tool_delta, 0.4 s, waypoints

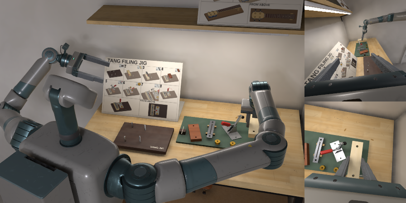R 407 1016 1303, 9 93 35, 97 0 -25, 43. L -274 810 1495, 94 34 -8, -11 8 -99, 128. Base. Camera 1114, -3 55 83, 100 6 0

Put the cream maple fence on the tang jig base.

R507414447500500500490 L500500500 B500500500
